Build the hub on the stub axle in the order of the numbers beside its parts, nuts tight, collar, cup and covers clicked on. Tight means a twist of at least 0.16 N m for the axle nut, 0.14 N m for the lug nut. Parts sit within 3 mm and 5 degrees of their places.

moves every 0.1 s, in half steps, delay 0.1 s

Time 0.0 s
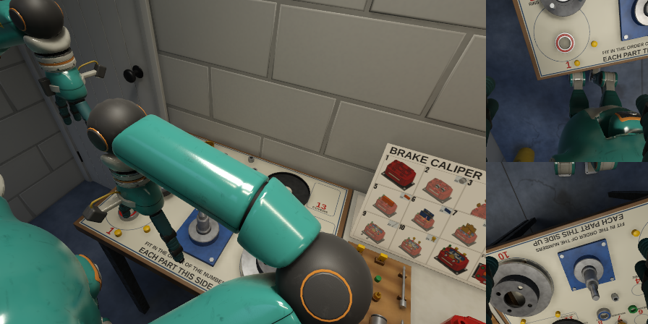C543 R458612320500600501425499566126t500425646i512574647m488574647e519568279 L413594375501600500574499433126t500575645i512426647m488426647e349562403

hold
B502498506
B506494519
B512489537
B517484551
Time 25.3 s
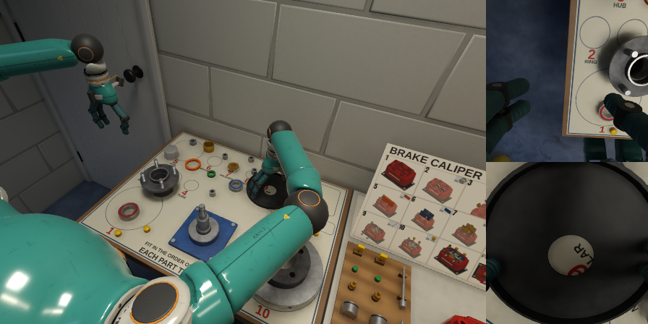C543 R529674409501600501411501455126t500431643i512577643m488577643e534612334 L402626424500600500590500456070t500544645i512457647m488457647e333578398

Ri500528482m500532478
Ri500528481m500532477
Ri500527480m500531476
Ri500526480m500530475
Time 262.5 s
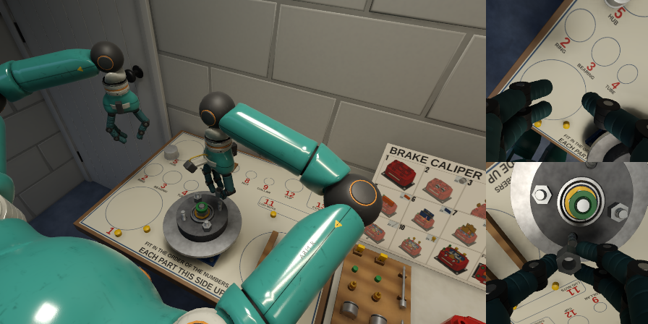C543 R487631363500600500442500581013t500485645i512516647m488513646e548589324 L419625412501600500598499522027t500523645i512479646m488478646e350584391

hold
hold
hold
hold
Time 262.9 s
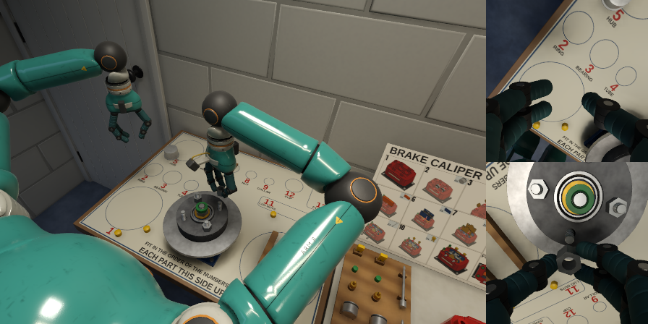C543 R488631365500600500442500581013t500485645i512516647m488513646e548589324 L420626413500600500598500522027t500523645i512479646m488478646e350584391

hold
hold
hold
R497510499
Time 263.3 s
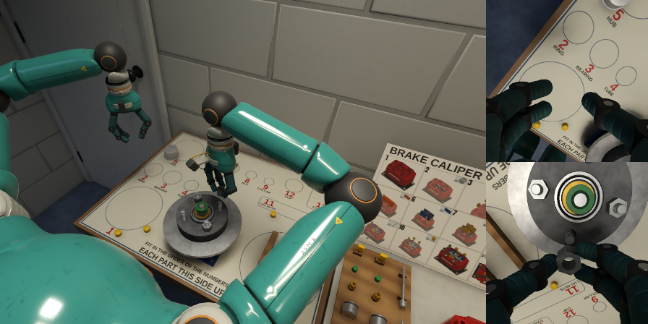C543 R488631365500600500442500581013t500485645i512516647m488513646e548589324 L420626413500600500598500522027t500523645i512479646m488478646e350584391

R497522499499500503500
R497526499497500504500
R498526501497500504500
R498528501499500503500
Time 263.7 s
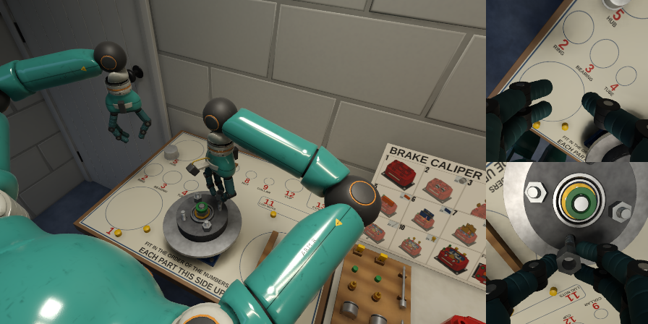C543 R488635365498600499442500581013t500485645i512516647m488513646e549592324 L420626413500600500598500522027t500523645i512479646m488478646e350584391

R498530501
R498530501
R500532500
R500530500
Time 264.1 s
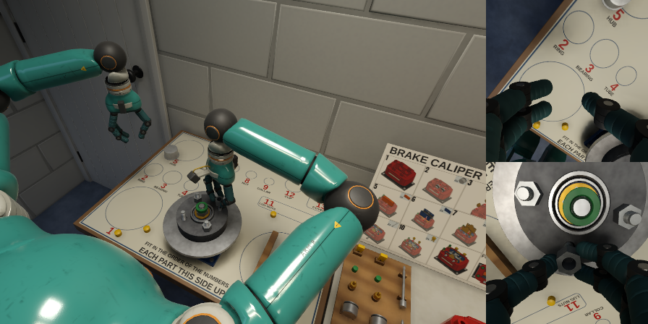C543 R487642365497600498442500581013t500485645i512516647m488513646e549595325 L420626413500600500598500522027t500523645i512479646m488478646e350584391

R500524500
R500514500
hold
hold
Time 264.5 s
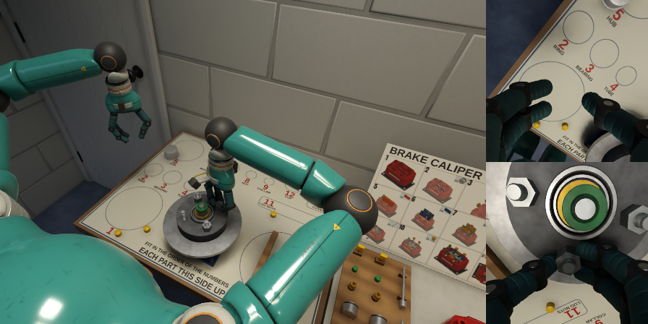C543 R487646365497600498442500581013t500484645i512516647m488513646e550598325 L420626413500600500598500522027t500523645i512479646m488478646e350584391

R497500499503550496500t500509497i500490497m500497500
R496500497503600492500i500490496m500496499e497478499
R496500497502616495500t500510496i500489496
R495500498501618497500t500510496
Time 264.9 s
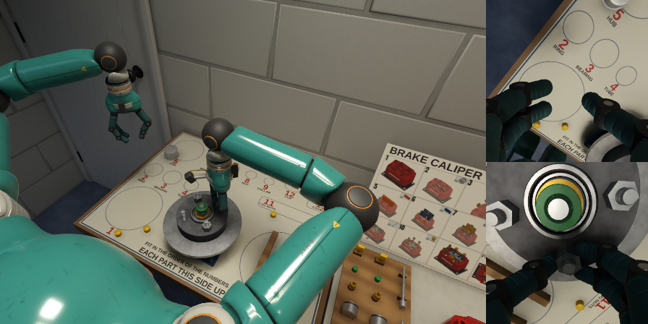C543 R487646364500600500486500599013t500485645i512516647m488513646e550596325 L420626413500600500598500522027t500523645i512479646m488478646e350584391

R496500500502618499500
R496500500502610499500m500495498e497484499
R496500502500570500500
Rt500507497i500491497m500496499
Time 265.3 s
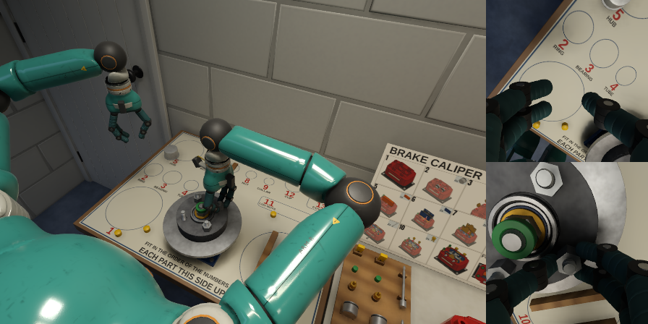C543 R487646364500600500558500582013t500485645i512516647m488513646e549593324 L420626413500600500598500522027t500523645i512479646m488478646e350584391

R498498501501504502500t500502499i500497499m500499500
Rt500499500i500501500m500501500
R496498502500500500500t500498500i500502500m500502500
R496498502500494500500t500496500i500503500m500504500
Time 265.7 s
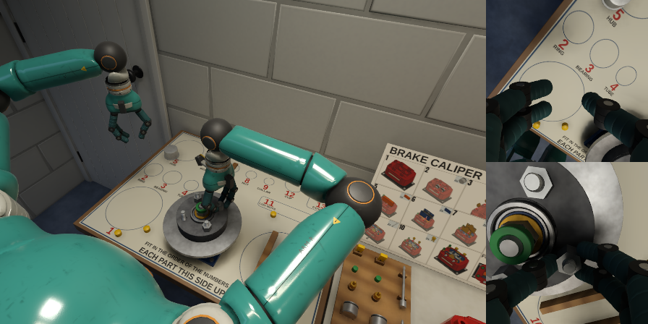C543 R487646364500600500567500574014t500484645i512518647m488514646e549592324 L420626413500600500598500522027t500523645i512479646m488478646e350584391

R498496501500452500500i500503500
R500494500498406501500t500496501m500503500
R502494499498386501500t500498500i500501499e501510502
R504498500498382501500t500503501i500495500
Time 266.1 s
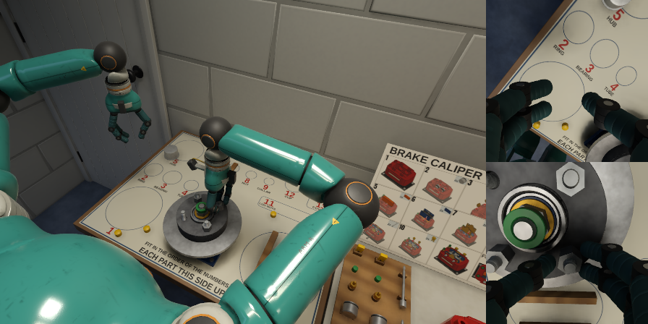C543 R486645364500600500526500597022t500481645i512521647m488518647e549594325 L420626413500600500598500522027t500523645i512479646m488478646e350584391

R504500500499382503500t500505500
R503502501499382503500e503516501
R503502501500382500500t500501500i500499500m500499500
R501502502500398500500t500504498i500497498m500496499
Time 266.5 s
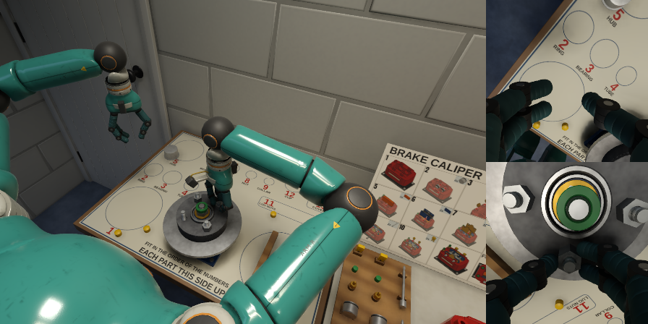C543 R487645364500600500441500581017t500484646i512517647m488519647e550597325 L420626413500600500598500522027t500523645i512479646m488478646e350584391

R501502502500482500500t500508496i500494497m500493498
R498502501500570500500t500509496e497486499
R497500499502610499500t500509496i500494498m500494498
R498498501502618499500t500509497m500493498
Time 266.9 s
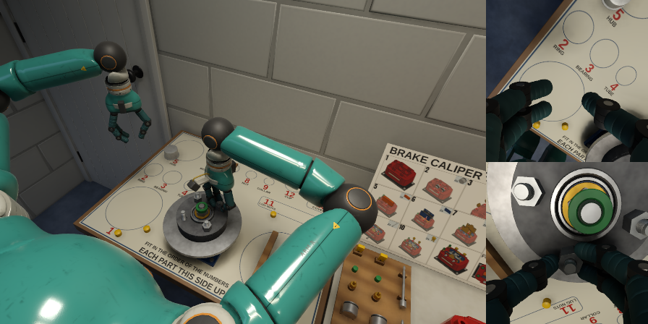C543 R487646364500600500446500584014t500485645i512515646m488517646e550597325 L420626413500600500598500522027t500523645i512479646m488478646e350584391

R498500501500618500500m500492498
R498498501500618500500
R498498501501616497500e497476499
R499500503501608497500t500507497i500496499m500494498
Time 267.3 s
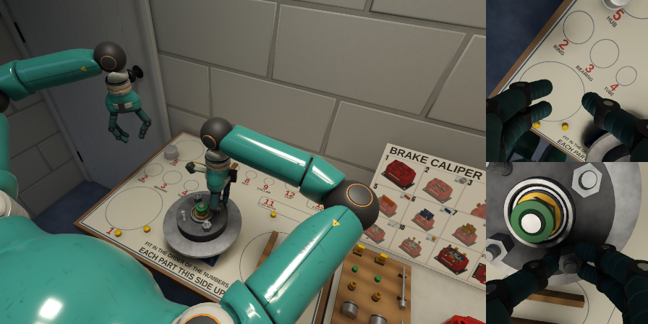C543 R486646364500600500531500595014t500485645i512514646m488517646e549595325 L420626413500600500598500522027t500523645i512479646m488478646e350584391

R499498503502568499500t500502499i500499500m500498499
R500496500t500499500i500501500m500501500
R502498499500504500500t500498500i500503500m500502500
R500498500500494500500t500497500i500504500m500503500
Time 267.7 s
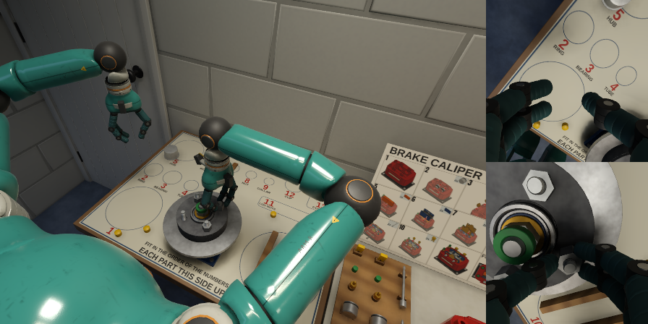C543 R486646364500600500567500574016t500484645i512515646m488518647e549592324 L420626413500600500598500522027t500523645i512479646m488478646e350584391

R502498499498452501500
R502500499498406501500i500501500m500501500
R502500499498388501500t500499500
R502500499498384501500t500504500i500497501m500496500e503512501
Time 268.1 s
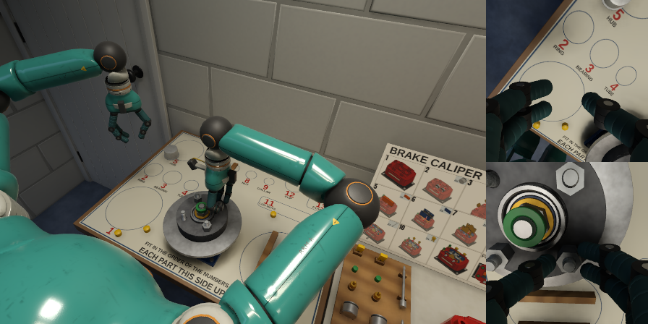C543 R487645364500600500526500597021t500481645i512518646m488520647e549594325 L420626413500600500598500522027t500523645i512479646m488478646e350584391

R503500501499382503500m500495500
R503502501498380501500t500504500i500496500m500495500
R503504501500382500500t500501500i500499500m500499500e501512502
R501504502500400500500t500505498i500497499m500498499
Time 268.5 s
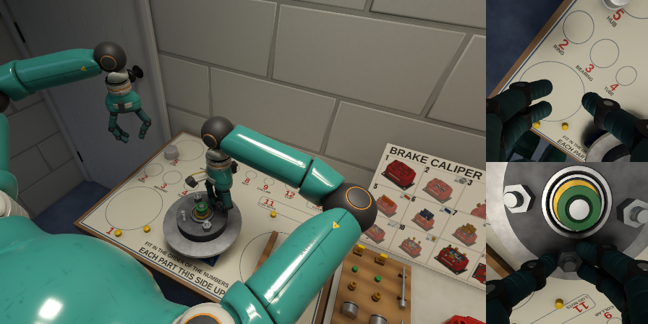C543 R487645364500600500440500580016t500483646i512516647m488516647e549597325 L420626413500600500598500522027t500523645i512479646m488478646e350584391

R500502500500482500500t500509496i500493497m500495497
R499502498500570500500i500492497m500494498
R499500498500610500500t500506498i500493498m500497499
R497500499502618499500t500506498i500493498m500497499
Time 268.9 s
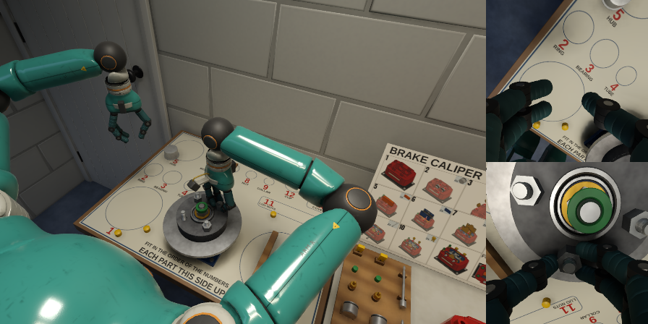C543 R487646364500600500446500584014t500485645i512516647m488515646e549598325 L420626413500600500598500522027t500523645i512479646m488478646e350584391

R497500499502618499500t500507498i500492498m500496499e500480496
R497500499500618500500t500509497i500491497m500495498
R496500502500616500500t500510496m500494498
R496498502502606499500t500507497i500492497m500495498
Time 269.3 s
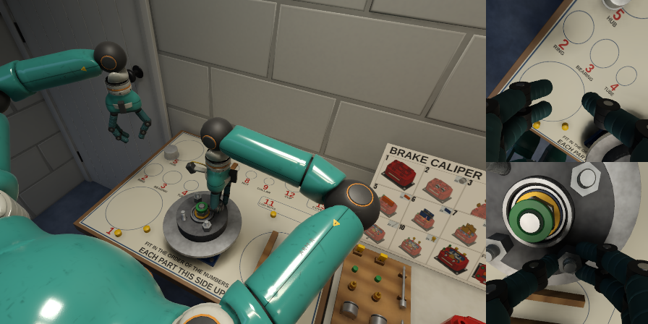C543 R487646364500600500532500595014t500485645i512516647m488515646e549594324 L420626413500600500598500522027t500523645i512479646m488478646e350584391

R498498501502566499500t500502499i500498499m500499499
R498498501500524500500t500499500i500501500m500501500
R498496501500506500500t500498500i500502500m500503500
R500498500500494500500t500497500i500503500m500503500
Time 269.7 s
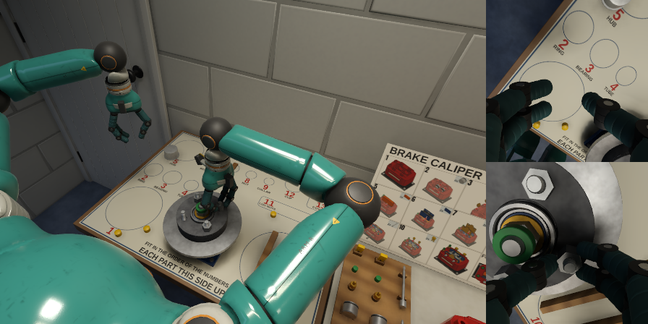C543 R486646364500600500567500574016t500484645i512517647m488516646e549593324 L420626413500600500598500522027t500523645i512479646m488478646e350584391

R502498499500452500500t500497500m500503500e500500500
R502500499498406501500i500502500
R502500499498386501500m500501500
R503500501498382501500t500504501i500495500m500497501e503512501
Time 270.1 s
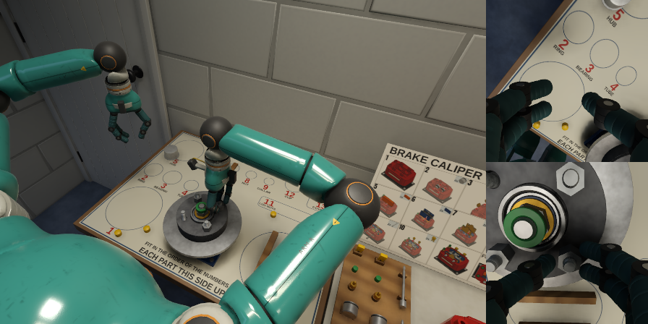C543 R486645364500600500526500597022t500480645i512520647m488519646e549593324 L420626413500600500598500522027t500523645i512479646m488478646e350584391

R503500501498382501500i500494500
R503502501500382500500t500505500m500496500
R503504501500382500500t500502499i500498499m500499500
R503504501498390501500t500505498i500495498m500497499
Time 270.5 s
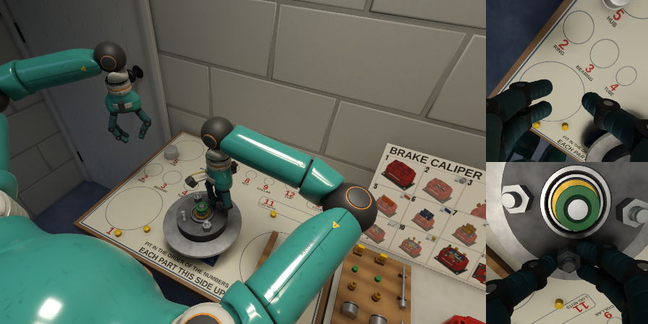C543 R487646364500600500441500581016t500483646i512516647m488516647e549597325 L420626413500600500598500522027t500523645i512479646m488478646e350584391

R500502500498432501500t500509496i500493497m500494498
R500502500500476500500m500493497
hold
Rt500510496i500494498m500492497
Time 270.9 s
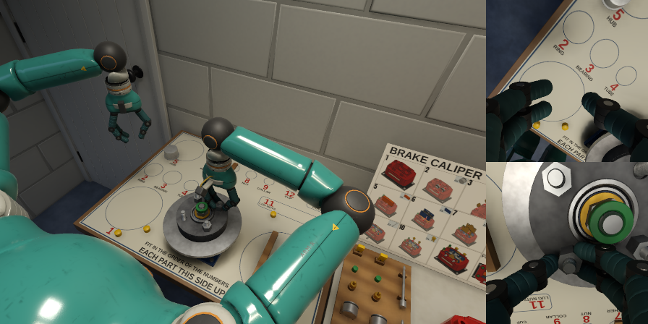C543 R487646365500600500413500549014t500484645i512514646m488516646e549600325 L420626413500600500598500522027t500523645i512479646m488478646e350584391

R500500500500510500500
R499500498500550500500e499488498
R499500498500594500500
R499500498502614499500i500494498
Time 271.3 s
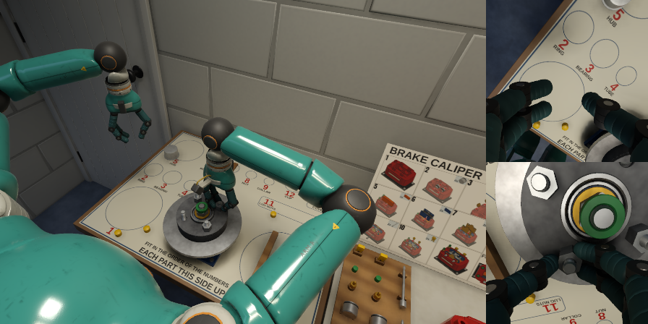C543 R487646364500600500429500571013t500485645i512514646m488516646e549599325 L420626413500600500598500522027t500523645i512479646m488478646e350584391

R497500499502616499500t500510496i500493498m500491497e500480496
R497500499502618499500
R497500499500618500500
R497498499500616500500
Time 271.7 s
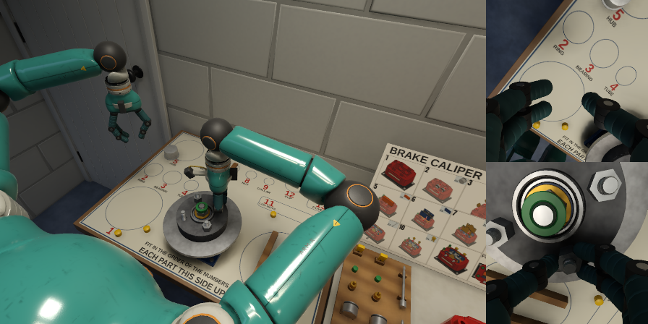C543 R487646364500600501510499599013t500485645i512514646m488516646e549595324 L420626413500600500598500522027t500523645i512479646m488478646e350584391

R498498501500606500500t500508497i500495498m500493498
R498498501502568499500t500503499i500498499m500498499
Rt500499500i500501500m500501500
R500498500500504500500t500498500i500502500m500502500
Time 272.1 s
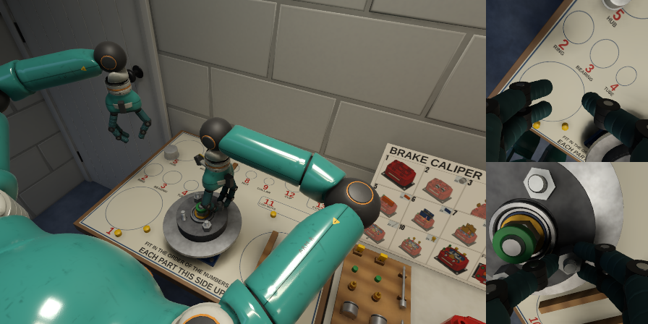C543 R486646364500600501567500575014t500485645i512515646m488517647e549593324 L420626413500600500598500522027t500523645i512479646m488478646e350584391

R500498500500494500500t500496500i500503500m500503500
R502498499500452500500i500503500e500498500
R502498499498406501500
R504498498498386501500t500498500i500502500m500499500
